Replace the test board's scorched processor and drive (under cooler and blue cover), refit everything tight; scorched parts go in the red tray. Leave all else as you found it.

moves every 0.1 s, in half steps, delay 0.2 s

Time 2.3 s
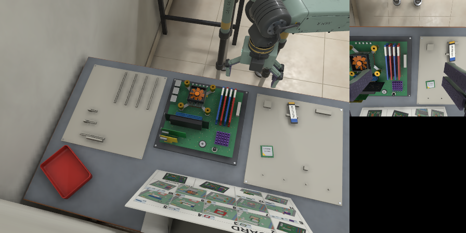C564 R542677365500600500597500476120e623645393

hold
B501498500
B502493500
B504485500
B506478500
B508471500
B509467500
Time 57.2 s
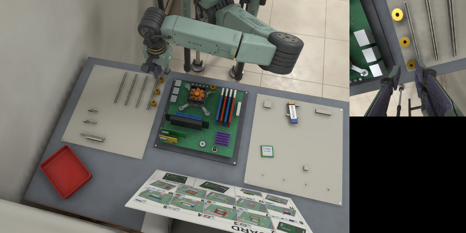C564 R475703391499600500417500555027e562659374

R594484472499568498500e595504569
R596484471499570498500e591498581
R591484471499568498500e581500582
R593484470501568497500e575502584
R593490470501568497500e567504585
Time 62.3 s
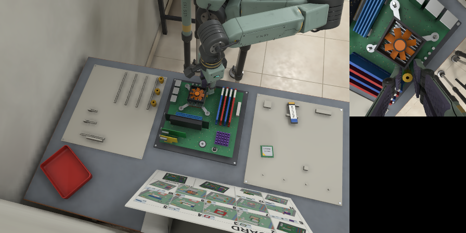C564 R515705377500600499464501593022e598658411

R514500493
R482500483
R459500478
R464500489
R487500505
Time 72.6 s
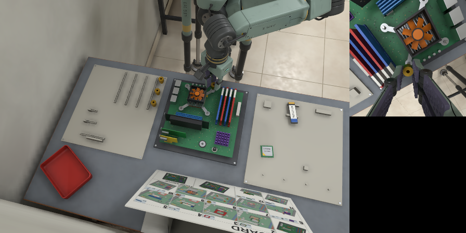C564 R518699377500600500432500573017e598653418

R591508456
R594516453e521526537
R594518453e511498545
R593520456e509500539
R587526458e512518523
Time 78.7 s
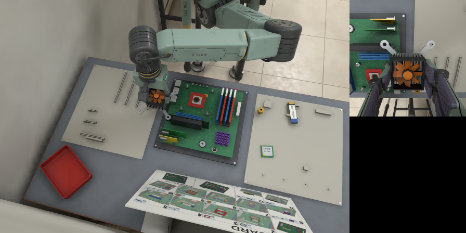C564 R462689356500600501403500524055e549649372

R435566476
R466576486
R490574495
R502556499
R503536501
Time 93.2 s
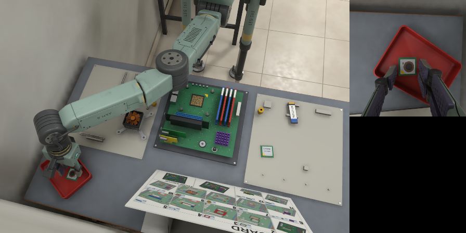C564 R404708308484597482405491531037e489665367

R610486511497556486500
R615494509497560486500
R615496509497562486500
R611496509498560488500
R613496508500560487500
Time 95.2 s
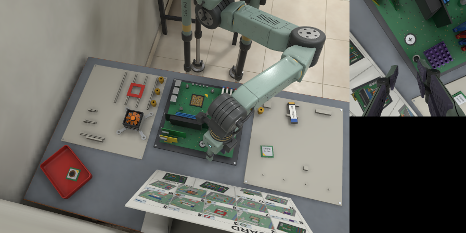C564 R521706319495600495580507559036e585667388

R610514511504560494500e539512546
R603512511502556495500e530492545
R590510509502550495500e524490540
R568506506501538496500e518500528
R541506503501522497500e508502512
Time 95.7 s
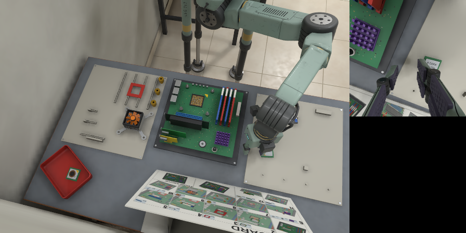C564 R550710322499600499600501509036e595666401

R518502502502510499500
hold
hold
hold
hold
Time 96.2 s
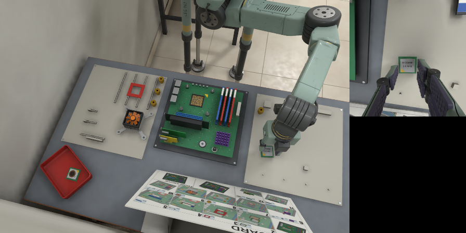C564 R558710323500600500600500494036e596667403

R499512498
R499524498
R498528501
R500524500
R500514500
hold
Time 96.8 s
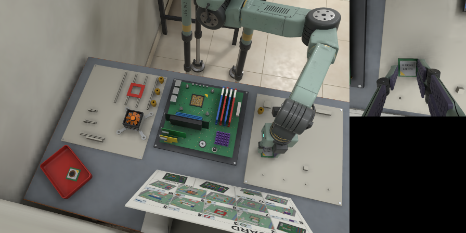C564 R558716323500600500600500494036e597670403

hold
R500502500500500500464
hold
hold
hold
hold
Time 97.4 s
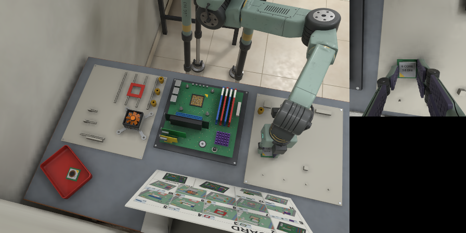C564 R558716323500600500600500494032e597670403

hold
hold
hold
hold
hold
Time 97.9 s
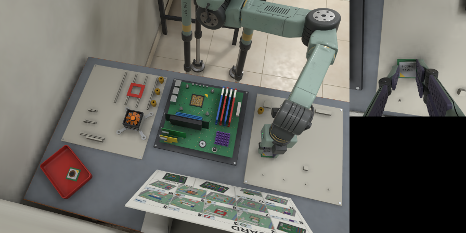C564 R558716323500600500600500494031e597670403

R500488500
R499470503500498500500
R487448511500480500500
R472436524500456500500
R452444540500428500500
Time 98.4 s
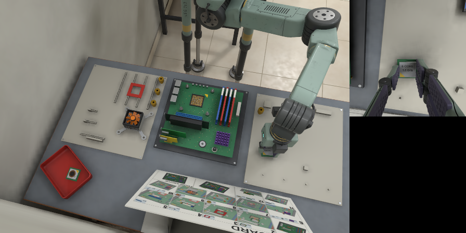C564 R558712323500600500600500497031e596666403

R438458553500406500500
R431466557500394500500
R429470558501392502500
R432478555501396504500e490466514
R434486554501402504500e496494499
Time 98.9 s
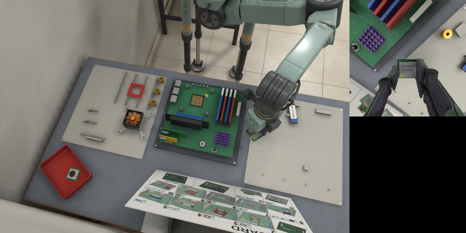C564 R543699336501600499573500569031e594652409

R437496551503404501500e498500494
R436502554503402501500e495496491
R438510553501404502500e496504489
R438518553501402502500e491494492
R437522551501402502500e487492487
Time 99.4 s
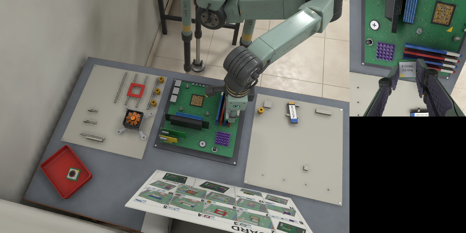C564 R525697350500600500488500599031e593650408

R435526552501402502500e487498481
R437530551501404502500e487506473
R441532550503408501500e488526458
R450528540501424502500e488528460
R472526522500456500500e493522473
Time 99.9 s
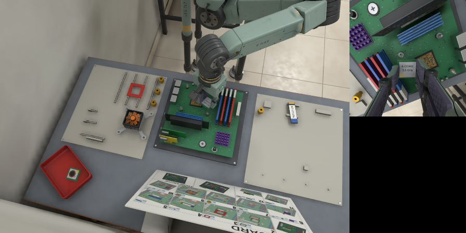C564 R508704365500600500414501552031e589651402

R487520511500480500500e499520484
R497512503
hold
hold
R500504500
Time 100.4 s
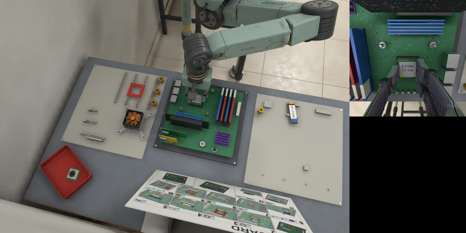C564 R503709369500600500403500525031e588655398

R500508500
R500510500500498500500
R500508500
R500506500
R500504500
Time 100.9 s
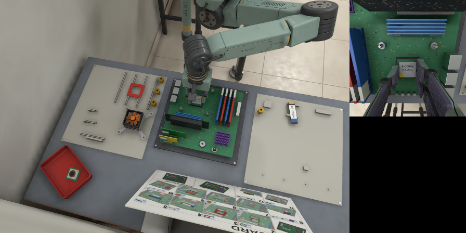C564 R503711369500600500403500524031e588656398

hold
hold
R500502500500500500510
R500502500500500500509
hold
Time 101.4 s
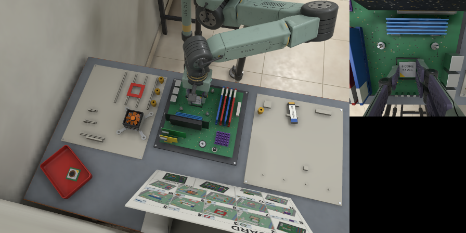C564 R503712369500600500403500524032e588656398

hold
hold
hold
hold
hold
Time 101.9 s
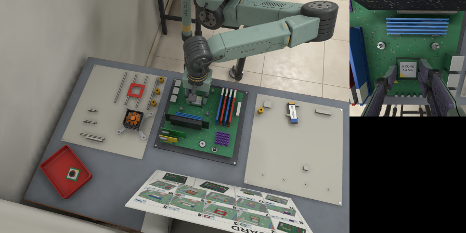C564 R503712369500600500403500524040e588656398

hold
R498482501
R491464503500500500526
R461460509e470490468
R429466516e447498438
R406486522e427492428
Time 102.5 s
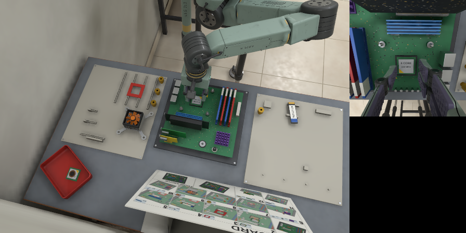C564 R499706370500600500403500524045e585654395

R395500525e411502418
R395508525e408500428
R393510526e400506431
R393510526e394512437
R395510525e395502451
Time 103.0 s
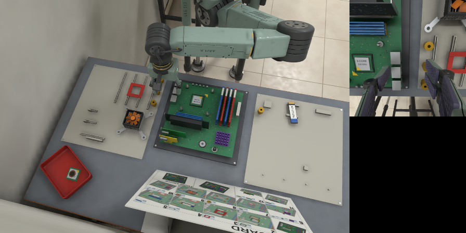C564 R472705377501600500403501524066e561653375

R400510524e399498465
R412510522e405520465
R443516513e440530474
R474520505e476520487
R492512503
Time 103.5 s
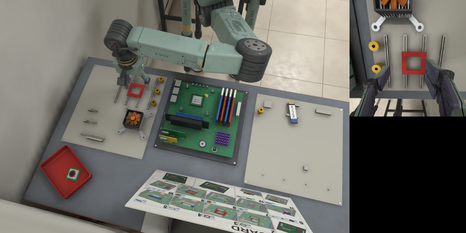C564 R448708383501600500403501524066e535657365

hold
hold
hold
R501512497
R501524497
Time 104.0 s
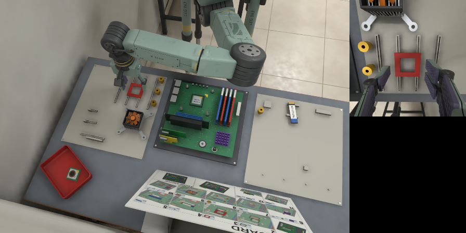C564 R447709383500600500403500524066e534658364

R501528497
R500522500
R500512500
hold
hold
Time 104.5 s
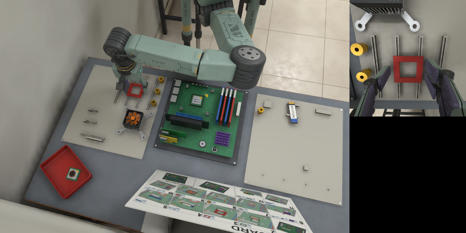C564 R447715383500600500403500524066e535660363

R500500500500500500460
R500500500500500500460
R500500500500500500460
R500500500500500500460
R500500500500500500490
R500500500500500500490
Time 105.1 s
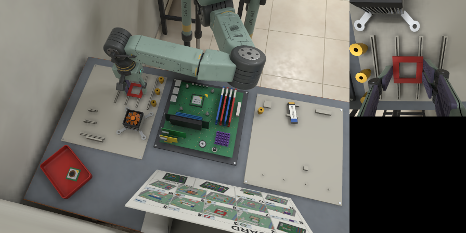C564 R447715383500600500403500524055e535660363

R500500500500500500490
hold
hold
hold
R500486500
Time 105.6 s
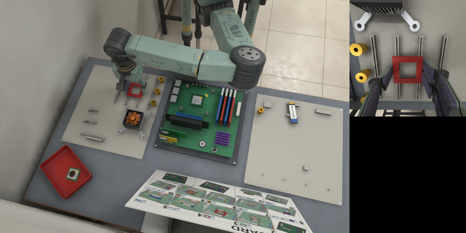C564 R447715383500600500403500524055e535660363

R504468499
R521452495
R545448489503500501500
R570460482
R587474477503500501500
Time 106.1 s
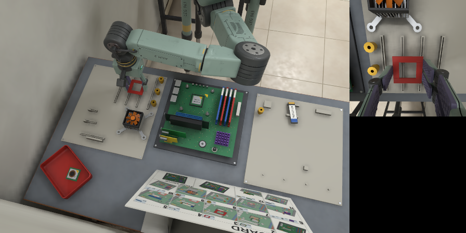C564 R453705381499600500403499524055e540657365

R595486476504500501500e593528525
R597492475e593534530
R599500475504500499500e596516545
R597508475e597500560
R593514477503502501500e586510561
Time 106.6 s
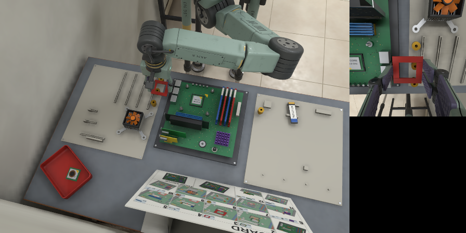C564 R480702374498600503403497524055e566662374

R591520475e583506569
R585522477503500501500e571508565
R574520481
R545522489
R518520496
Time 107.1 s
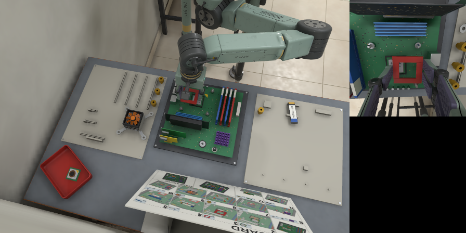C564 R500707369496600505403495524055e587666391

R504512501
R502504499
hold
hold
R500506500
R499512503
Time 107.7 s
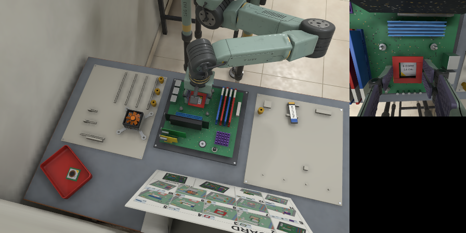C564 R503710368497600505403496524055e589668392

R498510505
R496504508
R496502506497500497500
R497504503494500496500
R500504500494500496500
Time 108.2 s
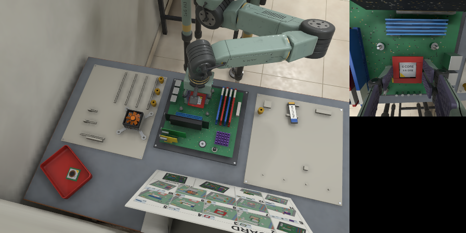C564 R502711369498600504403497524055e589668392

R501504497495500498500
hold
hold
R500502500500500500510
R500502500500500500509
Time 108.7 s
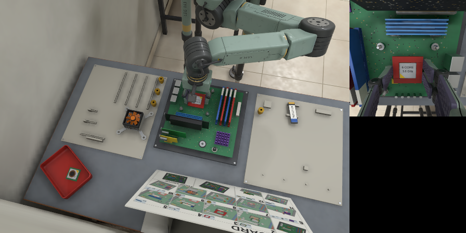C564 R502712369500600500403500524055e589666392

hold
hold
hold
hold
R499486498
R497472492500500500537
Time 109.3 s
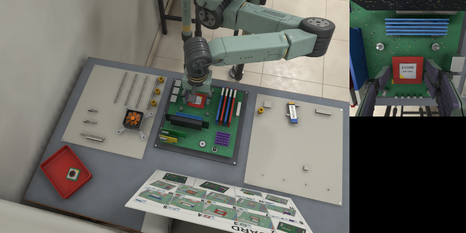C564 R503712369500600500403500524064e589666392

R488466470
R475470445
R468480431
R468494431
R479516452
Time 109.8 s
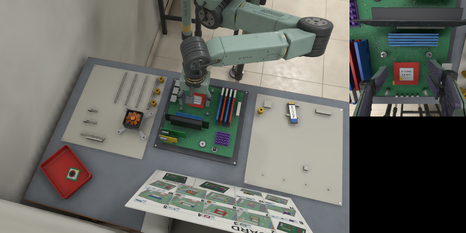C564 R498705359500600500403500524085e582662387

R491536480
R499538496
R500526500
R500514500
hold
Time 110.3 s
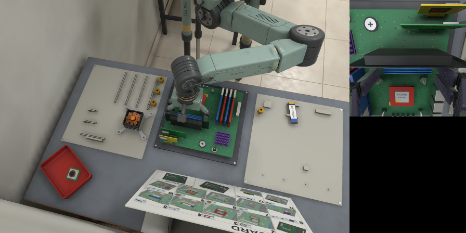C564 R495711352500600500403500524101e579665383

hold
R500500500500500500460
R500502500500500500460
R500502500500500500460
R500500500500500500460
